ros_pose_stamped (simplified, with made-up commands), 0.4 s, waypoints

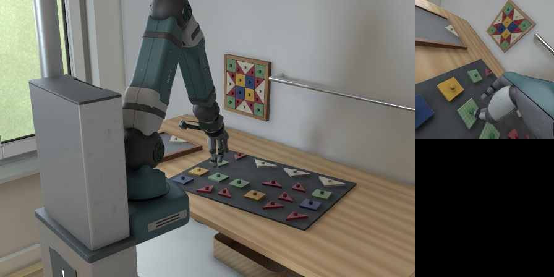R 483 195 69, 0 0 -100, 92 39 0, 13, tips 15 27 124, 15 67 125, 7 44 74. Base. Camera -556 -965 710, 61 71 -34, 76 -65 0
pose: {position: {x: 0.4831, y: 0.1955, z: 0.0691}, orientation: {x: -0.553, y: -0.833, z: 0.000, w: 0.000}}
gripper: {position: 0.0129}
thumb: {thumb_x: 0.0151, thumb_y: 0.0273, thumb_z: 0.1244}
index: {index_x: 0.0153, index_y: 0.0667, index_z: 0.1254}
middle: {middle_x: 0.0065, middle_y: 0.0438, middle_z: 0.0741}
base: {forward: 0.0000, left: 0.0000, turn_left: 0.000}

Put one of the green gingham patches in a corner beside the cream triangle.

pose: {position: {x: 0.4848, y: 0.1896, z: 0.0425}, orientation: {x: -0.555, y: -0.832, z: 0.000, w: 0.000}}
gripper: {position: 0.0132}
thumb: {thumb_x: 0.0151, thumb_y: 0.0274, thumb_z: 0.1244}
index: {index_x: 0.0152, index_y: 0.0666, index_z: 0.1254}
middle: {middle_x: 0.0065, middle_y: 0.0439, middle_z: 0.0743}
